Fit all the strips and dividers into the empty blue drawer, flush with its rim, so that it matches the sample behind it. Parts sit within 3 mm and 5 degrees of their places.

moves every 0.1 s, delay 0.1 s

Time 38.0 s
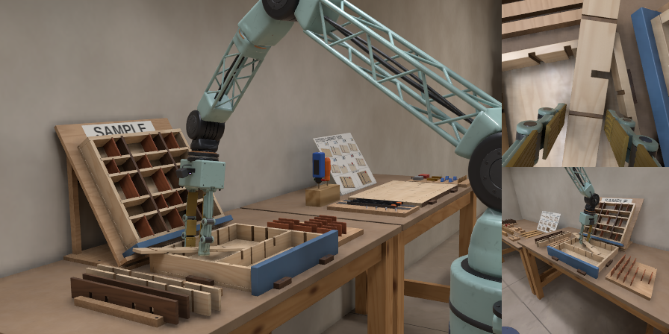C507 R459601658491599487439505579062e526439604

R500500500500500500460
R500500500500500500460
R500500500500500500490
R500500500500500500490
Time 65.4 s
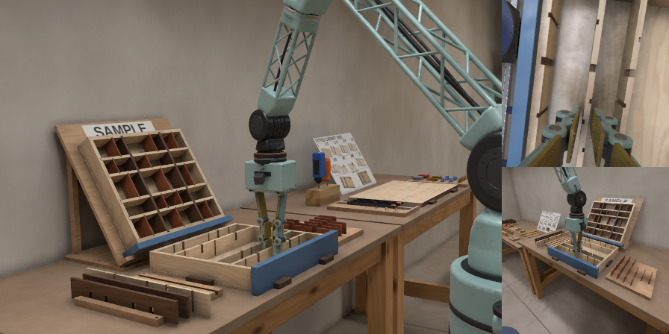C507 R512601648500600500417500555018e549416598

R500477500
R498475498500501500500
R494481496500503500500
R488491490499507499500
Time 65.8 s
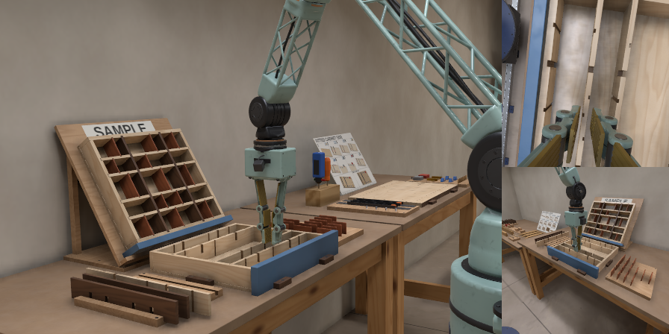C507 R511591648500600501417499556018e552411593

R481497484499511499500
R475499479499514500500
R470501476500516500500
R469501475500518500500
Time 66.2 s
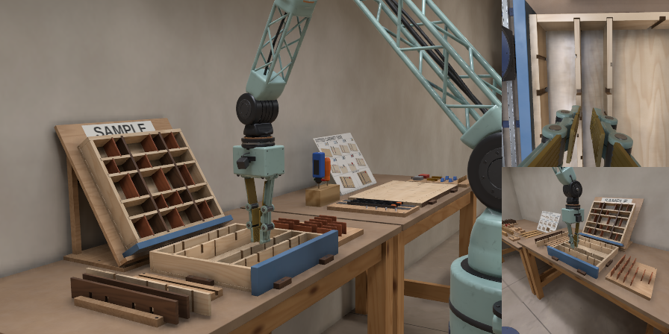C507 R502590640500600500429500570018e548410588

R469500474500518501500
R469500475499518501500
R469500474499518501500
R468501475499517501500
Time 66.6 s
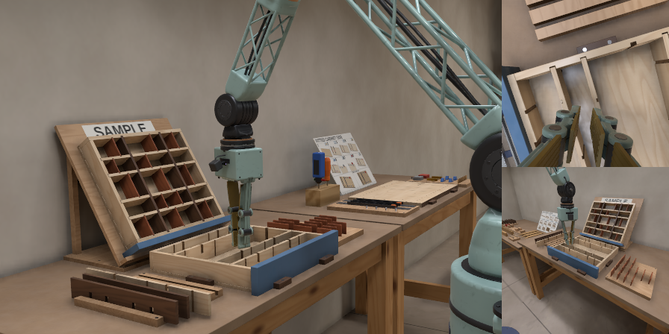C507 R489590629501600501451500587018e539410581

R469500475499517501500
R469499475499518501500
R469500474499518501500
R469500474499517501500
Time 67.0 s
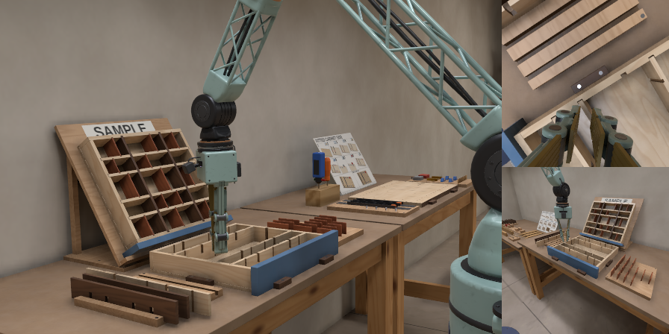C507 R476590618501600501476500597018e532411574

R469501475499517501500
R469500475499518501500
R469500475500518501500
R469500475500517501500
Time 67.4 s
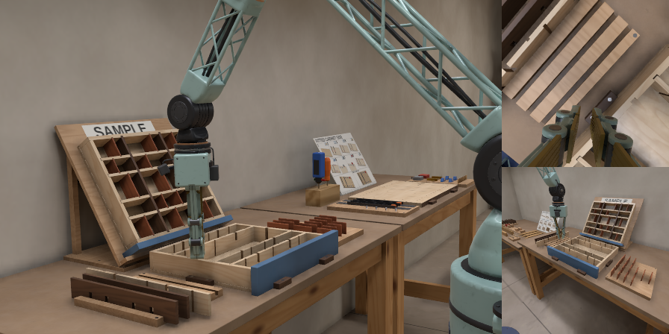C507 R462590607501600500503500600018e524413567

R469500475499517502500
R469500474499518502500
R469500474499518501500
R469502475499517501500
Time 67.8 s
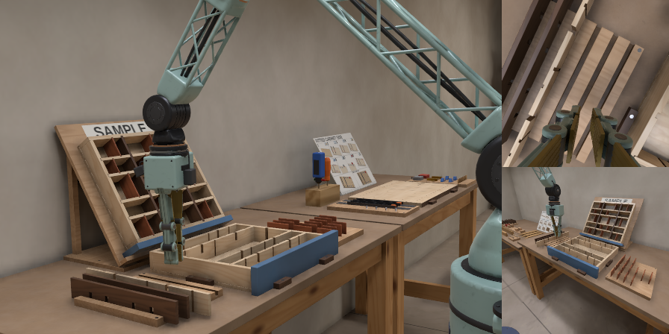C507 R449590595501600500529499596018e517415560

R471503477500516501500
R474504479500514501500
R479506483499511501500
R487507489499508501500
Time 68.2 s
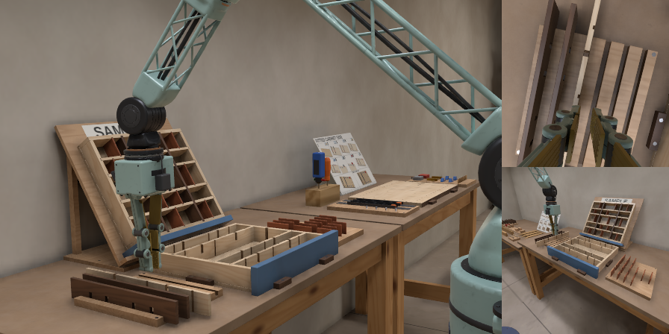C507 R437591585501600501551499586018e510419554

R493504495
R497500498499501502500
hold
R501501500500500501500
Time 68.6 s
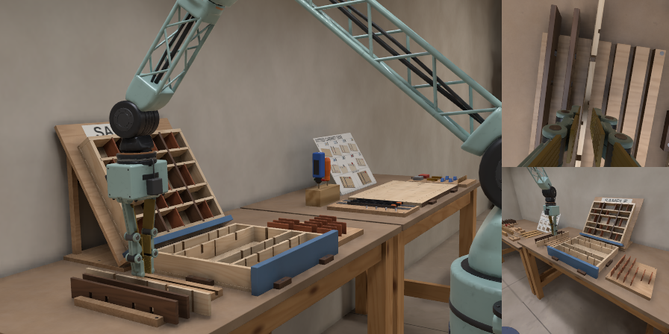C507 R435593583501600500555500583018e507421552

R500500500
hold
R500503500
R500509500
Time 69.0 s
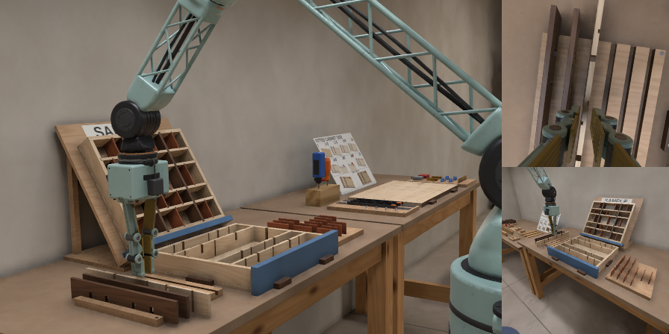C507 R435593583500600500555500583018e507421552

R500516500
R500519500
R500517500
R500511500
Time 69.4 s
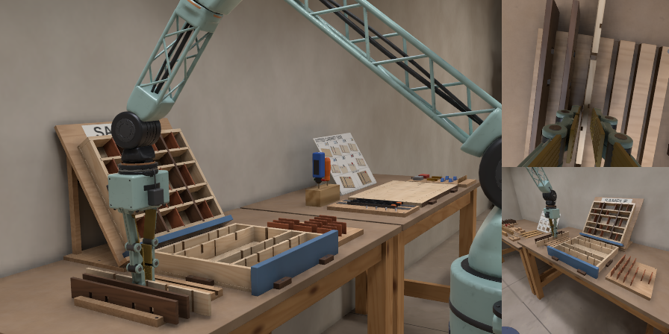C507 R435600583500600500555500583018e505424554

hold
R500501499
hold
R500500500500500500482
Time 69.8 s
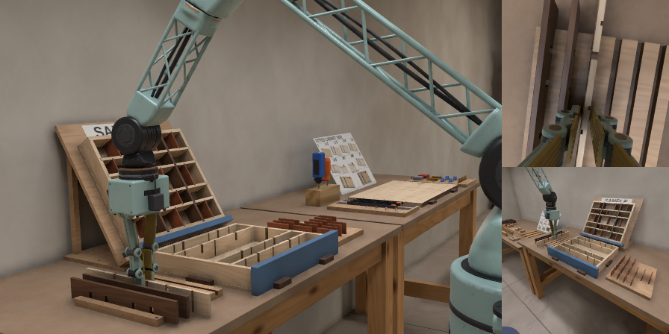C507 R435602583500600500555500583018e503426554

hold
hold
hold
hold
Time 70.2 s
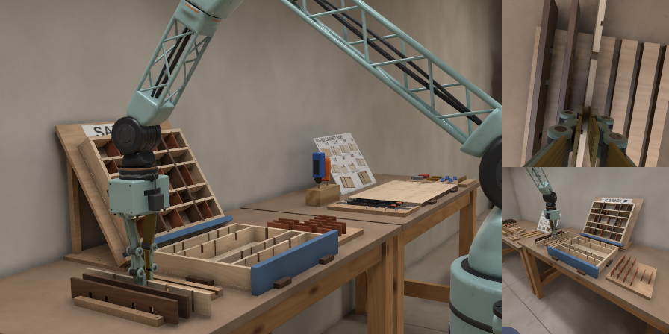C507 R435602583500600500555500583008e503426554

hold
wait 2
R500497500
R500491500
R500479500
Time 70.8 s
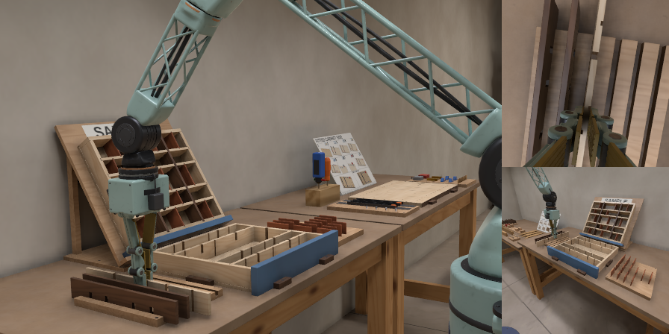C507 R435601583500600500555500583008e503425554

R500468500
R501462500
R503464501499501499500
R508475505499504499500
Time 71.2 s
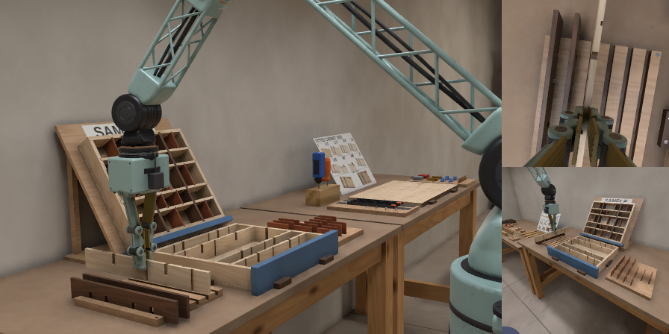C507 R435587583499600500555500583008e509418551

R513487510500508500500
R521496518500512500500
R528498524500516499500
R529499528499518499500
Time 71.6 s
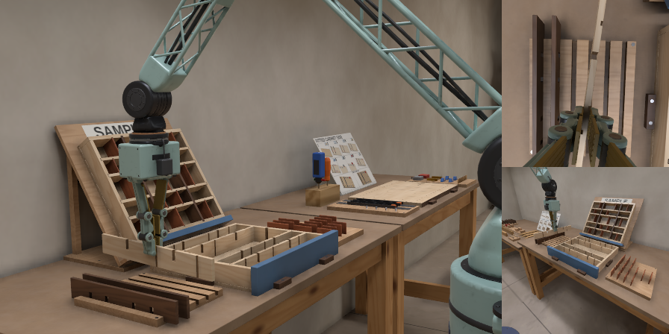C507 R442582589499600500567500574008e516413553

R528500530500518499500
R527500532500519499500
R525500533501519499500
R523500534501519499500
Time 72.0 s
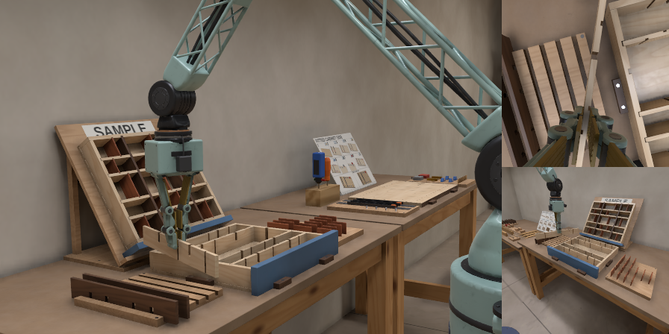C507 R454582602499600499585501552008e522411561

R522500535501518499500
R521499536501518499500
R520500536501519499500
R518500537501519499500
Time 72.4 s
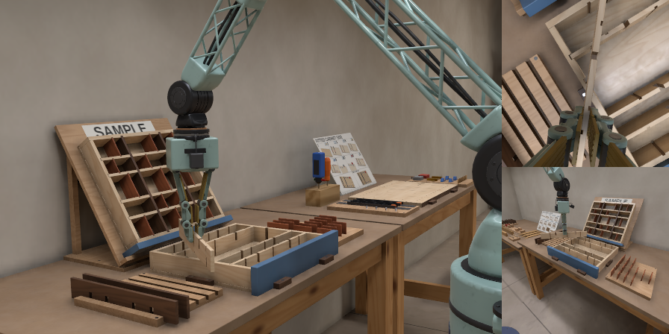C507 R463582618500600499596501526008e528411570

R517500538501519499500
R517500539501519499500
R517500539501518500500
R516499539502518500500
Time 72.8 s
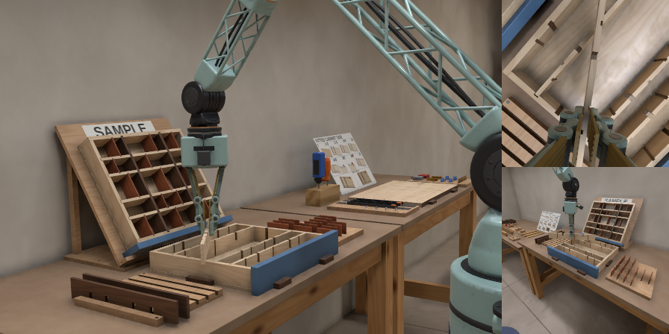C507 R470582634500600498600500498008e532414579

R516499539502519500500
R516500538501519499500
R515501539501518500500
R515500538501518500500
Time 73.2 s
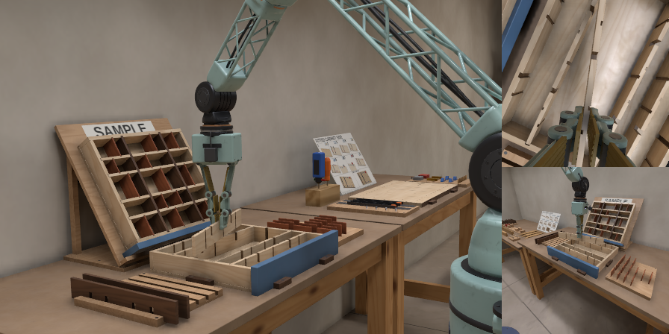C507 R476582651500600498595499470008e536417588

R514500534502517500500
R511503528502513500500
R509507521502510500500
R506510513501506500500
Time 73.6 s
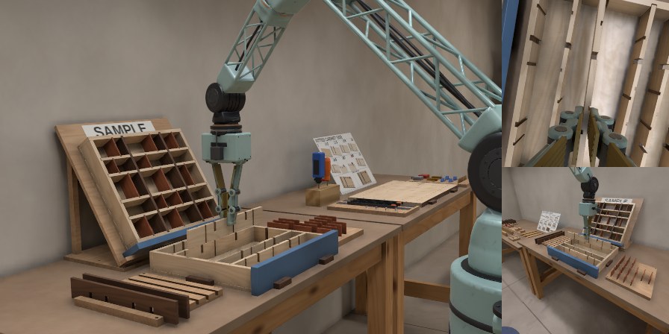C507 R482583665500600499586500449008e540421597

R503511506501503500500
R501509502
R501504500
R501501500
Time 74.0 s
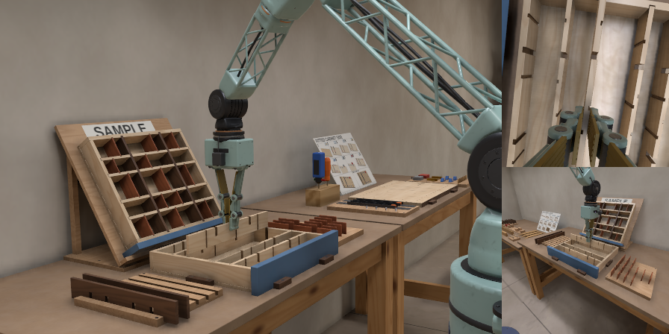C507 R483587668500600500583500445008e539424600

R500500500
hold
hold
R500500500
R500501500500501500500
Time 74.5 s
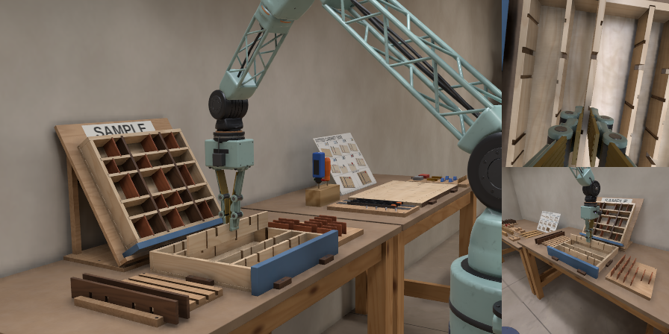C507 R483587668500600500583500445008e539424600

R500503500
R500505500
R500506500
R500505500
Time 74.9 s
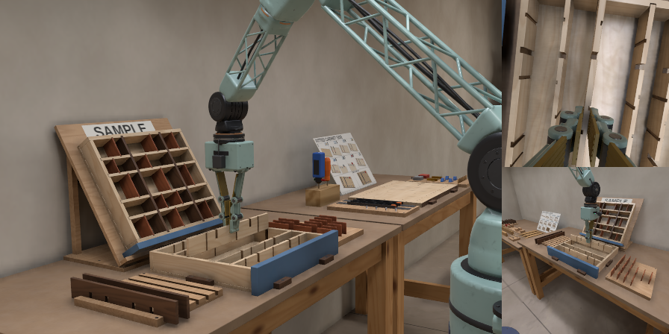C507 R483589668500600500583500444008e539425600

hold
hold
hold
R500504500
R500509500
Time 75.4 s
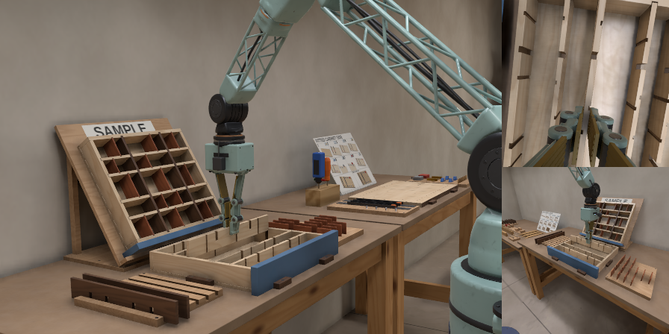C507 R483590668500600500583500444008e539425601

R500516500
R500521500
R500521500
R500516500
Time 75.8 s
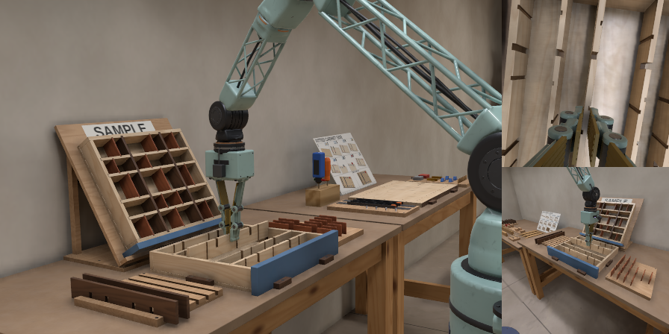C507 R483596668500600500583500444008e537429603

R500509500
R500504500
R500502500
hold
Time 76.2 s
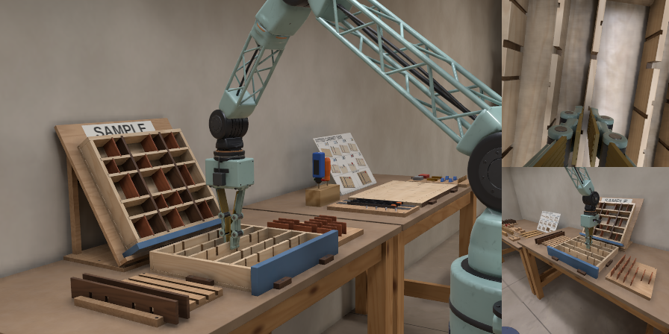C507 R483601668500600500583500444008e535431605

hold
R500502500500500500510
hold
hold
hold
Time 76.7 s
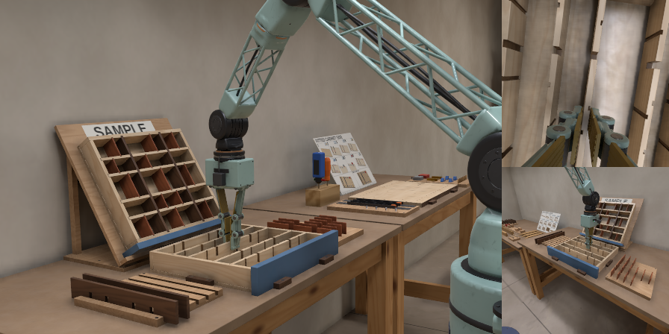C507 R483601668500600500583500444017e535432605

R500497500
R500494500
R500486500
R500476500
